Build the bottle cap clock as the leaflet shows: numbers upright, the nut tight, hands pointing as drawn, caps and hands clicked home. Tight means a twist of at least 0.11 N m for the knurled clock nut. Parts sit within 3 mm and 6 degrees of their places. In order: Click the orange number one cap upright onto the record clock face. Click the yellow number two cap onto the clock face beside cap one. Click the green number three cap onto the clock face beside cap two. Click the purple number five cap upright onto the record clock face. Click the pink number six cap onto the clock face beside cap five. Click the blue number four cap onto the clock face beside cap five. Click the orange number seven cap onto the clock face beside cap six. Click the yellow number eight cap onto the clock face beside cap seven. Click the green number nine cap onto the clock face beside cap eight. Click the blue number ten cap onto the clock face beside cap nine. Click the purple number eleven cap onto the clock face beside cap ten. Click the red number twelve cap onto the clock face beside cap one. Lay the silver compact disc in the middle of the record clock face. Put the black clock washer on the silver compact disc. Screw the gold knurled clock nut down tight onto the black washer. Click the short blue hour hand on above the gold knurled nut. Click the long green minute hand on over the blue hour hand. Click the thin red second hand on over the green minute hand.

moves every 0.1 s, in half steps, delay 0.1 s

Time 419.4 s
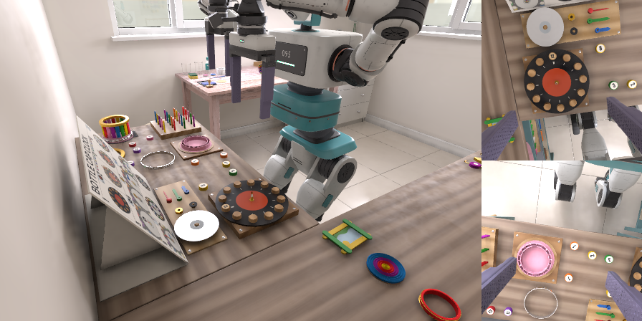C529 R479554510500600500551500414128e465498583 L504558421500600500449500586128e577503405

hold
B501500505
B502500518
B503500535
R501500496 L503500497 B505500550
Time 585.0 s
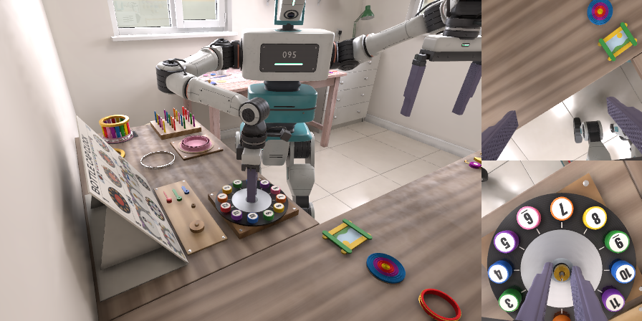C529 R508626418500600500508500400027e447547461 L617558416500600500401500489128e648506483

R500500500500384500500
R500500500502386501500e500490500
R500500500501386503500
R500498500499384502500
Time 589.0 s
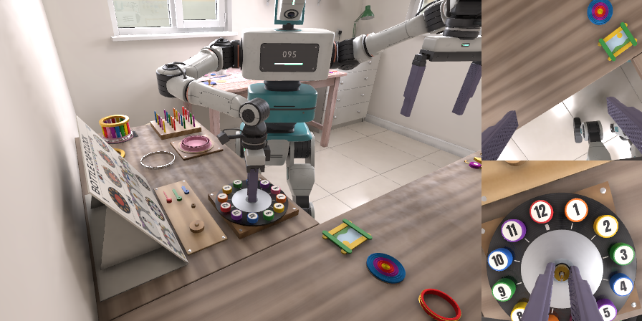C529 R508626418500600500495500600021e447550461 L617558416500600500401500489128e648506483

hold
R500500500500500500510
R500500500500500500506
hold
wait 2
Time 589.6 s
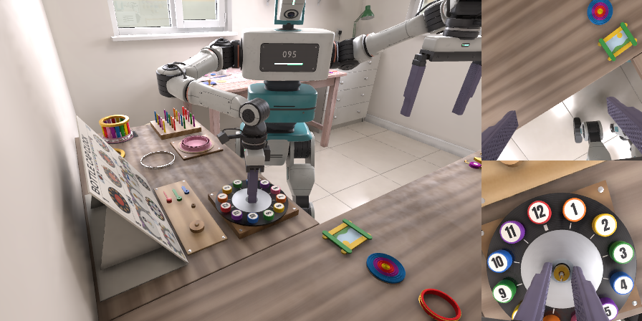C529 R508626418500600500495500600031e447550461 L617558416500600500401500489128e648506483

hold
R500500500500492500500
R500500500500450500500
R500500500500408500500
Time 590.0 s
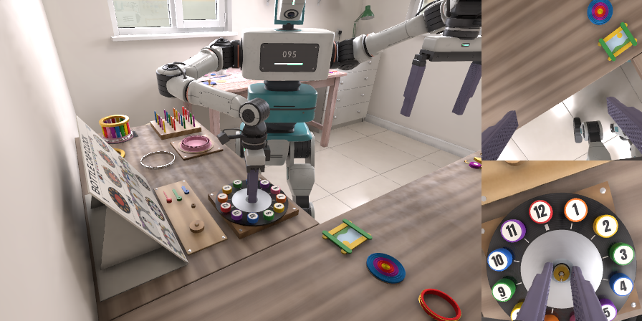C529 R508627418500600500479500598027e447550461 L617558416500600500401500489128e648506483

R500498500500390500500
R500500500500386500500
R500500500500384500500
R500500500500384500500e501490498
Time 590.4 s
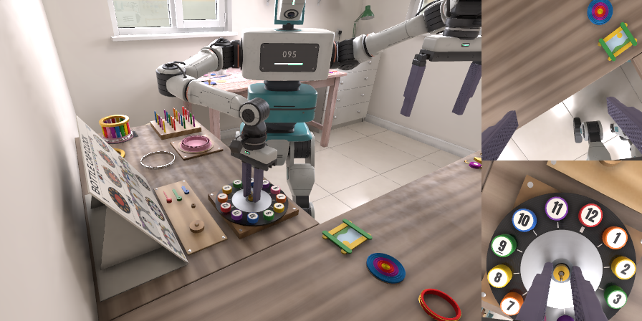C529 R508627418500600500419500558027e447550461 L617558416500600500401500489128e648506483

R500500500500384500500
R500500500500384500500
R501500498500386500500
R500500500500386500500
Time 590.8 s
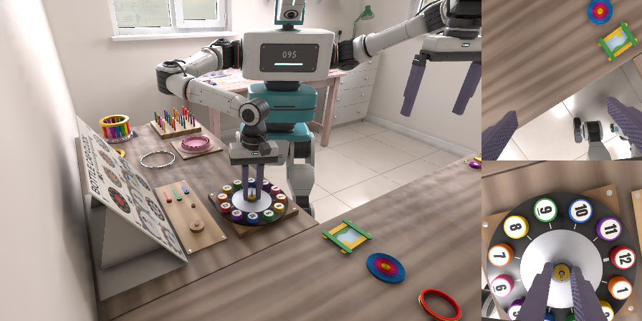C529 R508626418500600500403500475027e447548461 L617558416500600500401500489128e648506483

R500500500500384500500
R500500500500384500500
R500500500500386500500
R500500500500386500500
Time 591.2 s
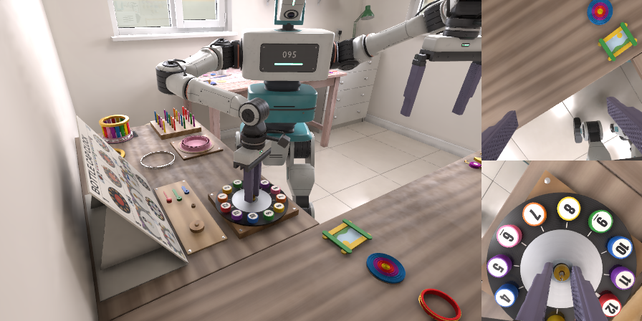C529 R508626418500600500466500406027e447548461 L617558416500600500401500489128e648506483

R500500500500384500500e503488497
R500500500500384500500
R500498500500384500500
R500500500499386502500
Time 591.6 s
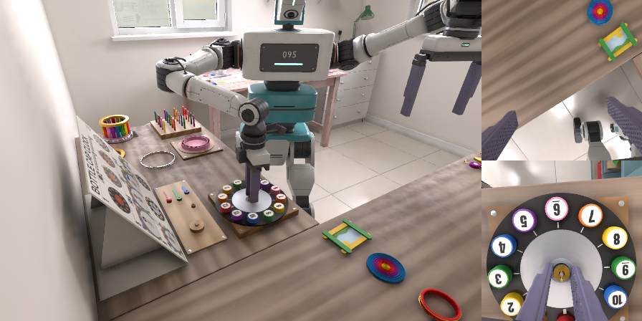C529 R508626418500600500551499414027e447546461 L617558416500600500401500489128e648506483

R500500500499386502500
R500500500502384501500
R500500500502384501500
R500500500500384500500
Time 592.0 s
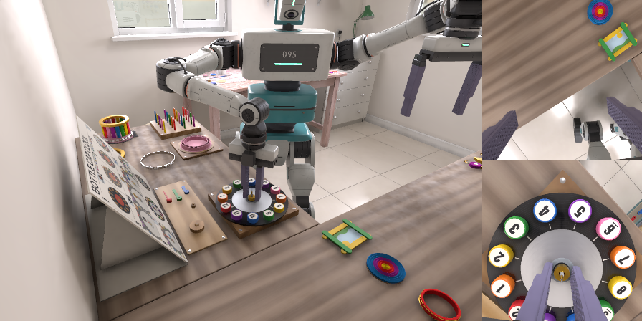C529 R508626418500600500599500483027e447546461 L617558416500600500401500489128e648506483

R499500502500384500500
R498500499500394500485
R500500500499434502500
R500500500499476502500
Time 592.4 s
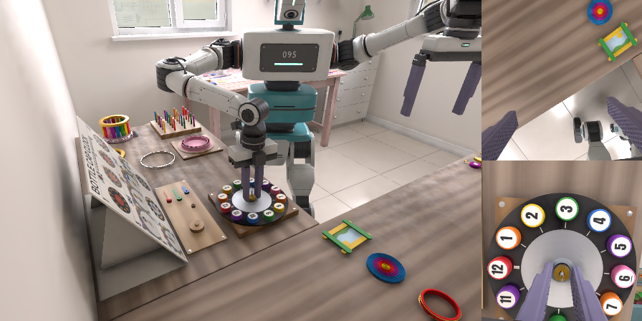C529 R508626418500600500586500552025e447546461 L617558416500600500401500489128e648506483

R500500500500496500500
R500500500500508500500
R500500500500548500500
R500500500500590500500
